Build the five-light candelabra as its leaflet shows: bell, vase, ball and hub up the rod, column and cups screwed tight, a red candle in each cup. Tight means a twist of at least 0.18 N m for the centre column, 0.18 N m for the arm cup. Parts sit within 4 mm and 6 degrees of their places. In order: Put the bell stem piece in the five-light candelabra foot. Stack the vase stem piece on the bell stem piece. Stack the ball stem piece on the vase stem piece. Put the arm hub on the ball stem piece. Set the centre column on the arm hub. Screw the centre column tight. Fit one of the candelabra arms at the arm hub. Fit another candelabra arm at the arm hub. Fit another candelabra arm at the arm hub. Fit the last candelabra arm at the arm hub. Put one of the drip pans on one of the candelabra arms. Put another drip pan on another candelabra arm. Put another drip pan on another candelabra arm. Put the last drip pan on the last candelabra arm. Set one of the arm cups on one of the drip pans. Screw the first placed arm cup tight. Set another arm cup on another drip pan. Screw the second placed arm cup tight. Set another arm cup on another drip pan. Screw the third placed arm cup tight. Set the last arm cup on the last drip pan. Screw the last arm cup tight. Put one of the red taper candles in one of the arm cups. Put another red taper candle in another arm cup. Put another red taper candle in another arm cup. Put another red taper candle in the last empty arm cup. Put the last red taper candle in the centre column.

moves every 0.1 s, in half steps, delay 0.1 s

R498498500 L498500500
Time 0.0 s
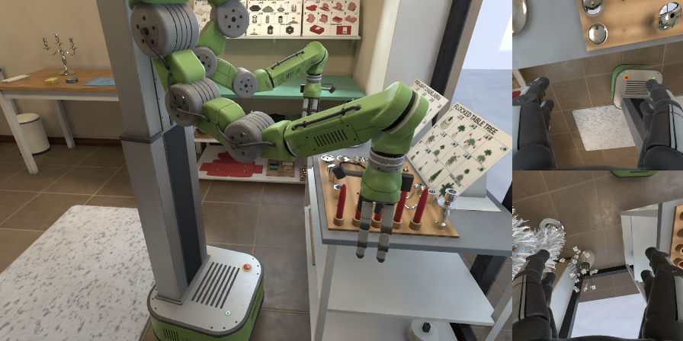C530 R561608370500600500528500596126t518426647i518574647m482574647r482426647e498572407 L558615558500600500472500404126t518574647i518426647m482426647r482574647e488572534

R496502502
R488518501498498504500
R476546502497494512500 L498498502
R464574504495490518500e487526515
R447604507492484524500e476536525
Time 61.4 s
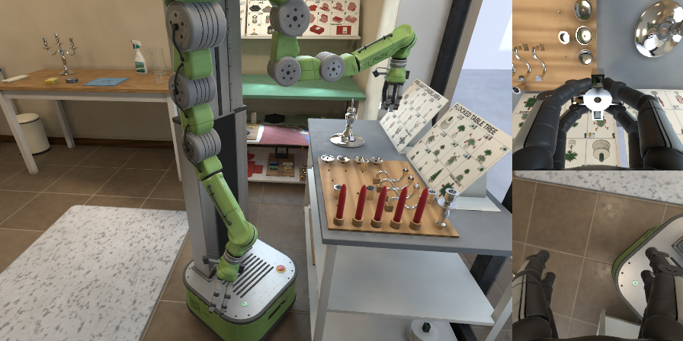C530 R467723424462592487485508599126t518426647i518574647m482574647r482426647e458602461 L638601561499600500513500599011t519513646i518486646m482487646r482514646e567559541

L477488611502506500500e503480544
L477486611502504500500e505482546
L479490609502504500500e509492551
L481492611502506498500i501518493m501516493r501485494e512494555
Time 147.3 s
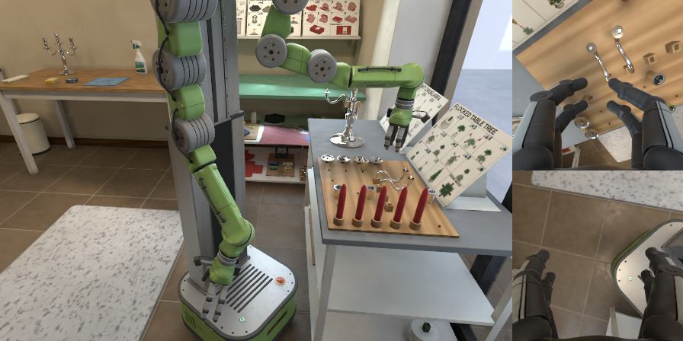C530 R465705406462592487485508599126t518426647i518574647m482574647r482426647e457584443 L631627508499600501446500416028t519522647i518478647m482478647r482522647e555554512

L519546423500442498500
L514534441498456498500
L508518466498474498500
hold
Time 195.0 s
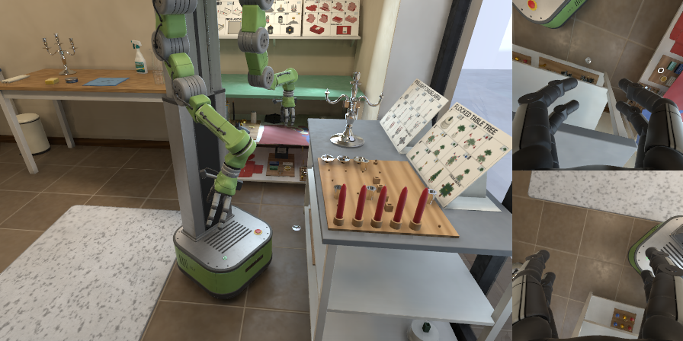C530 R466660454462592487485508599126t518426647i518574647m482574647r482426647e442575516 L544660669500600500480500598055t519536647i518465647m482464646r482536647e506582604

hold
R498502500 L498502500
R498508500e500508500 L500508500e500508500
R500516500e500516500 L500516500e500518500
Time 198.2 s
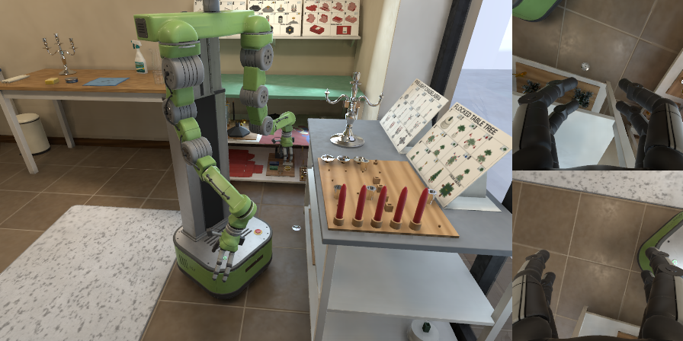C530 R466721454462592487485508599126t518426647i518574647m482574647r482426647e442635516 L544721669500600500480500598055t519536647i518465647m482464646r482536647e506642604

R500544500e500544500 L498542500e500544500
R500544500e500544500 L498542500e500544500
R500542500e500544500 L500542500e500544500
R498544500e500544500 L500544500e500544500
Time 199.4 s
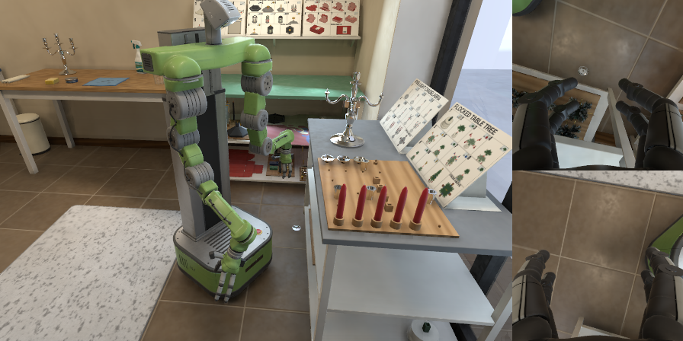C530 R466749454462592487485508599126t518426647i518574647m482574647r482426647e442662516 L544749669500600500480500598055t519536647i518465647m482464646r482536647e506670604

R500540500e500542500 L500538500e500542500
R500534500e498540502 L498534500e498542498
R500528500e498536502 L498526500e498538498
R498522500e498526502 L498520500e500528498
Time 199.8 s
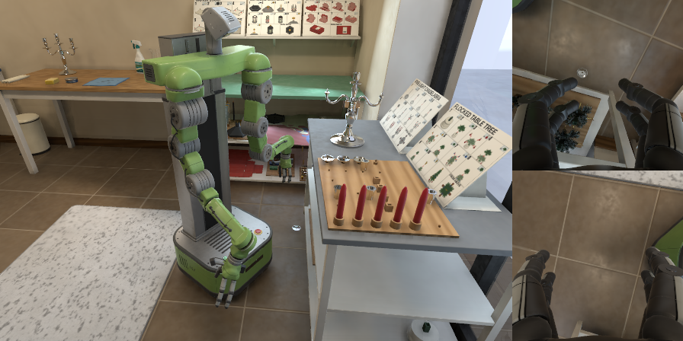C530 R466757454463592487485508599126t518426647i518574647m482574647r482426647e442671516 L544757669500600500480500598055t519536647i518465647m482464646r482536647e506678604

R500514500e500514500 L500512500e500514500
Re500506500 L500506500
R500502500
hold
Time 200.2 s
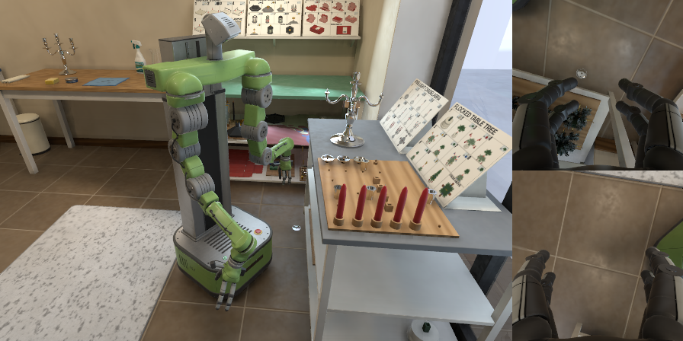C530 R466760454463592487485508599126t518426647i518574647m482574647r482426647e442675516 L544760669500600500480500598055t519536647i518465647m482464646r482536647e506682604

hold
R498502500 L500502500
R500510500e500508500 L500510500e500508500
R500520500e500520500 L498520500e500520500
R500530500e500532500 L498530500e500532498
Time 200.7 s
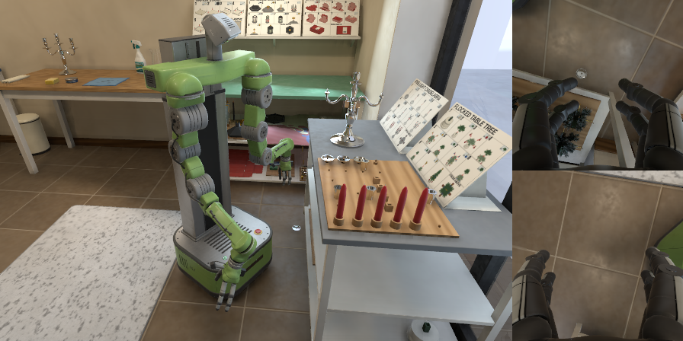C530 R466762454463592487485508599126t518426647i518574647m482574647r482426647e442675516 L544762669500600500480500598055t519536647i518465647m482464646r482536647e506683604

R498540500e500538500 L500538500e500538500
R498550500e502542498 L500548500e500542502
R500554500e502546498 L500552500e502542502
R500548500e500544500 L500548500e500542500
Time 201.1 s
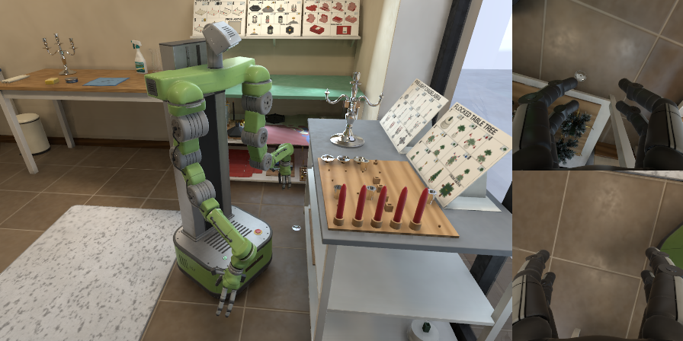C530 R466771454462592487485508599126t518426647i518574647m482574647r482426647e442683516 L544771669500600500480500598055t519536647i518465647m482464646r482536647e506690604

R500540500e500542500 L500542500e500542500
R500540500e500542500 L500540500e500542500
R500540500e500542500 L500538500e500542500
R500542500e500542500 L500540500e500542500
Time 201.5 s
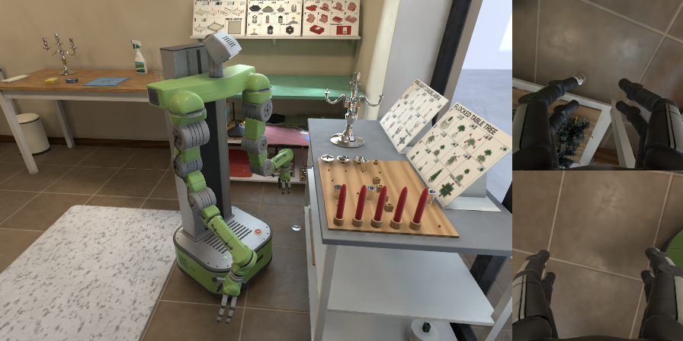C530 R466780454462592487485508599126t518426647i518574647m482574647r482426647e442692516 L544780669500600500480500598055t519536647i518465647m482464646r482536647e506699604

R500540500e500542500 L498540500e500542500
R500542500e500542500 L498542500e500542500
R500540498e500542500 L500540500e500542500
R498542500e500542500 L500542500e500542500
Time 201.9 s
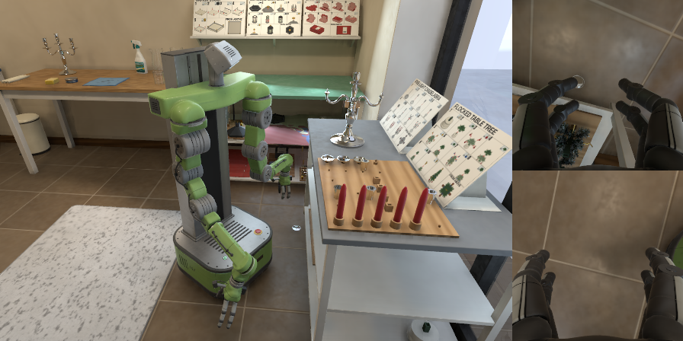C530 R466789454462592487485508599126t518426647i518574647m482574647r482426647e442701516 L544789669500600500480500598055t519536647i518465647m482464646r482536647e506708604

R500542500e500542500 L500542500e500542500
R500542500e500542500 L500542500e500542500
R500540500e500542500 L500540500e500542500
R500542500e500542500 L500540500e500542500
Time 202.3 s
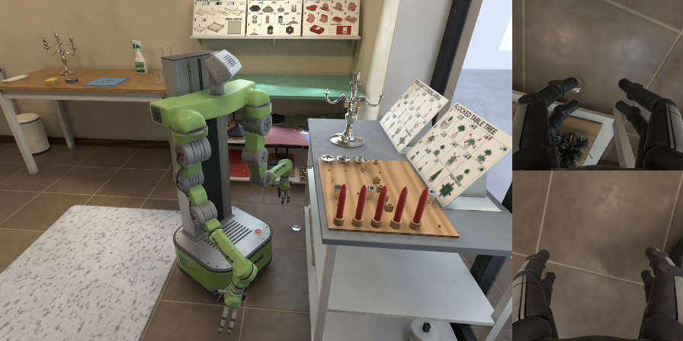C530 R466798454462592487485508599126t518426647i518574647m482574647r482426647e442710516 L544797669500600500480500598055t519536647i518465647m482464646r482536647e506717604

R500542500e500542500 L500540500e500542500
R500542500e500542500 L500542500e500542500
R498540500e500540500 L500540500e500542500
R498536500e498540502 L498534500e498542498
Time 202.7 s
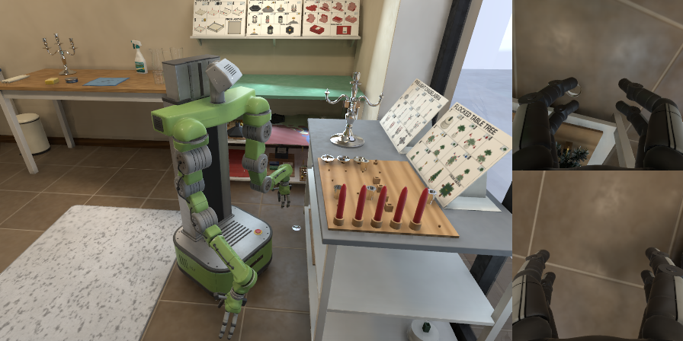C530 R466806454462592487485508599126t518426647i518574647m482574647r482426647e442718516 L544806669500600500480500598055t519536647i518465647m482464646r482536647e506726604

R500526500e498536504 L500524500e498538498
R500514500e498522502 L500514500e498524498
hold
hold
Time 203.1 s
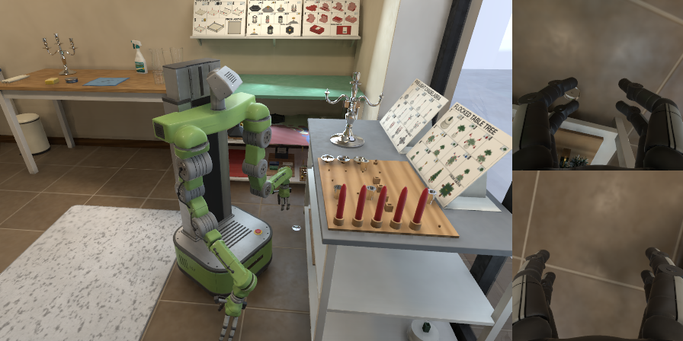C530 R466811454463592487485508599126t518426647i518574647m482574647r482426647e442725516 L544811669500600500480500598055t519536647i518465647m482464646r482536647e506733604

hold
hold
L502506496500502500500
L508512495500504500500
L515522489500508500500
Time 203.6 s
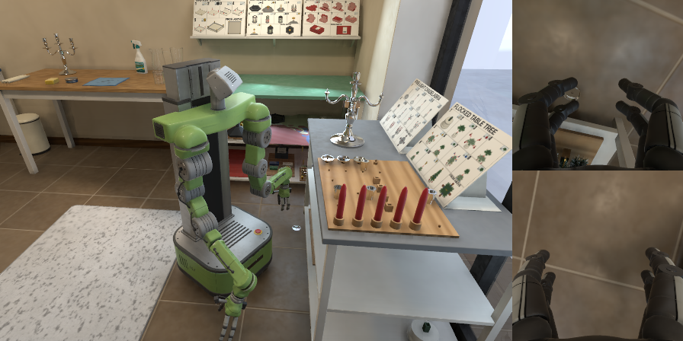C530 R466811454463592487485508599126t518426647i518574647m482574647r482426647e442725516 L544811669500600500481500598055t519536647i518465647m482464646r482536647e506733604

L523532483500514500500
L532542476500518500500
L536550472500520498500
L538554472500520498500
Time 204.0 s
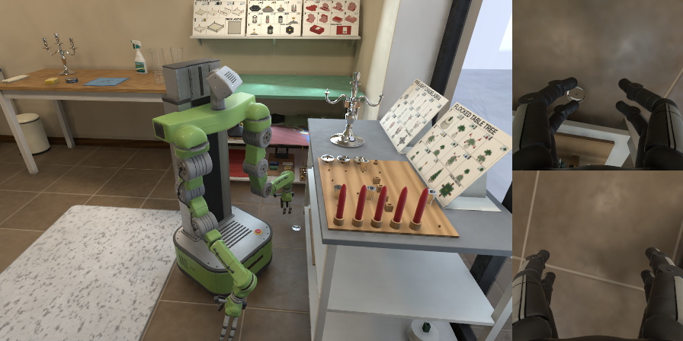C530 R466811454463592487485508599126t518426647i518574647m482574647r482426647e442725516 L549817665499600500490500599055t519536647i518465647m482464646r482536647e507733605

L538554472500520498500
L540550473500520498500
L538546470500518498500
L536534472500512498500
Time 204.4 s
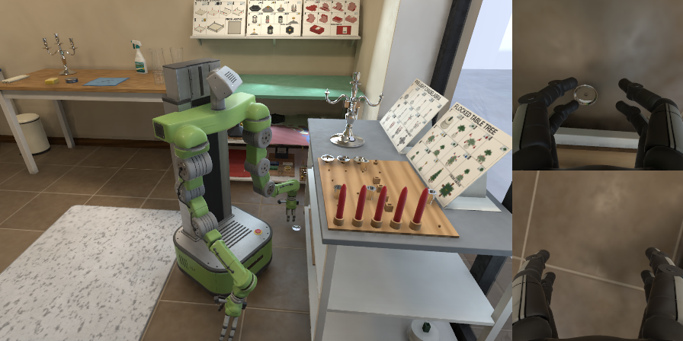C530 R466811454463592487485508599126t518426647i518574647m482574647r482426647e442725516 L557829660500600500504500600055t519536647i518465647m482464646r482536647e511733608

L534524474500506498500
L525514482
L517508489
L508502495
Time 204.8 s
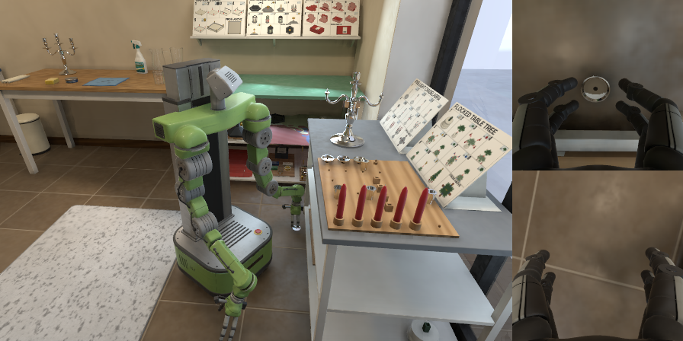C530 R466811454462592487485508599126t518426647i518574647m482574647r482426647e442725516 L564835654500600500510500599055t519536647i518465647m482464646r482536647e515733609

hold
hold
L502498502500500500500
hold
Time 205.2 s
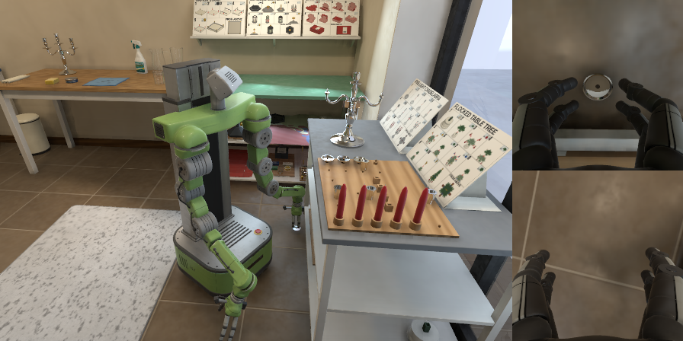C530 R466811454462592487485508599126t518426647i518574647m482574647r482426647e442725516 L565835654500600500510500599055t519536647i518465647m482464646r482536647e516733610

hold
L502508498
L504518498
L506532498
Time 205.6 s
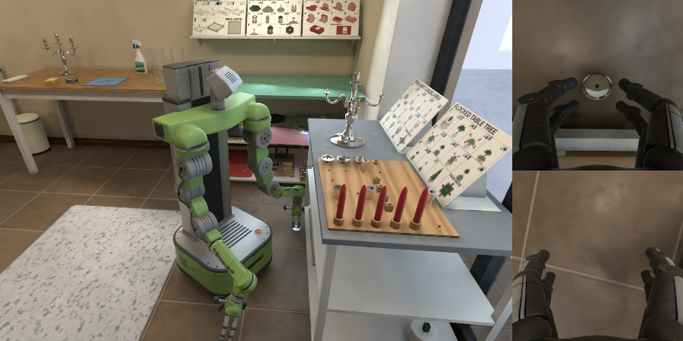C530 R466811454463592487485508599126t518426647i518574647m482574647r482426647e442725516 L565836654500600500510500599055t519536647i518465647m482464646r482536647e516733610

L508540501
L506536500
L502526500
L500514500
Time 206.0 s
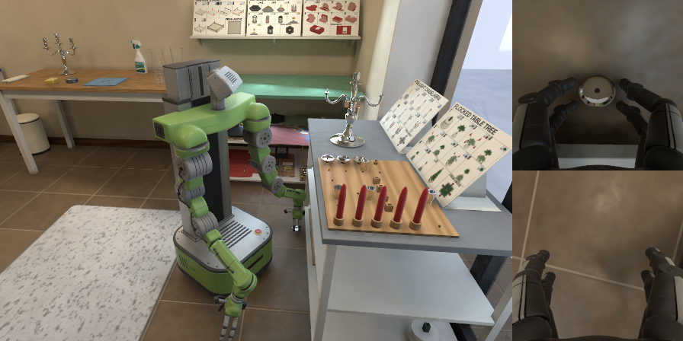C530 R466811454462592487485508599126t518426647i518574647m482574647r482426647e442725516 L566843654500600500510500599055t519536647i518465647m482464646r482536647e522731615

hold
Lt500494500i500506500m500506500r500495500
Lt500489500i500511500m500511500r500489500
Lt500488500i500512500m500512500r500488500
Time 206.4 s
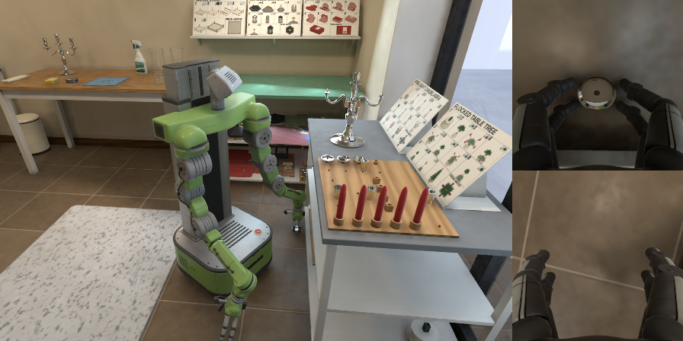C530 R466811454463592487485508599126t518426647i518574647m482574647r482426647e442725516 L567845654500600500510500599055t519535647i518464646m482464646r482535646e524730616

Lt500495500m500510500
Lt500500499i500512500m500499500r500495500
Lt500498499i500505500m500501500r500499500
Lt500493499i500505499m500507499r500495499
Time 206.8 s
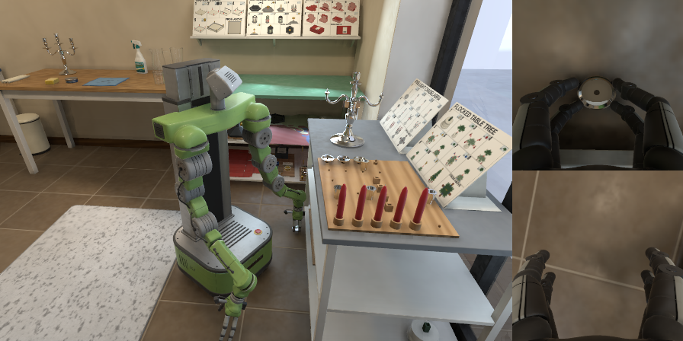C530 R466811454463592487485508599126t518426647i518574647m482574647r482426647e442725516 L567844654500600500510500599045t519527647i518467647m482471647r482527647e524730616

Lt500490498i500510498m500513497r500490497
Lt500492498m500514497
Li500509498m500513497r500492498
hold
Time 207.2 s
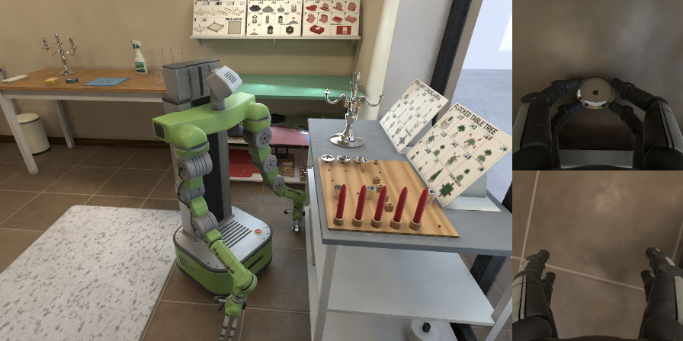C530 R466811454463592487485508599126t518426647i518574647m482574647r482426647e442725516 L567845654500600499510501599040t519524646i518468646m482470646r482524646e524730617

hold
hold
hold
L498500500
L498496500
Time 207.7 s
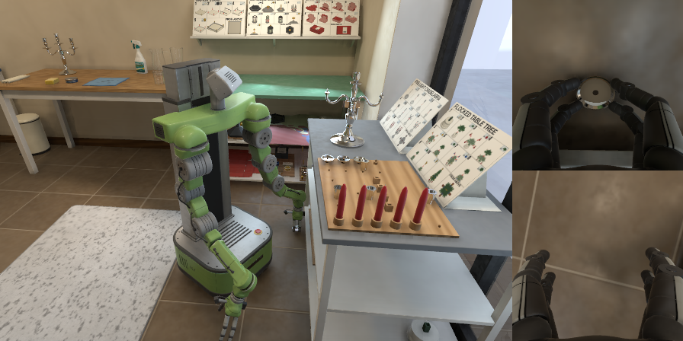C530 R466811454463592487485508599126t518426647i518574647m482574647r482426647e442725516 L567845654500600499511500599040t519524646i518469646m482470646r482524646e524730617

L498486500
L500474502
L491466507
L483460517
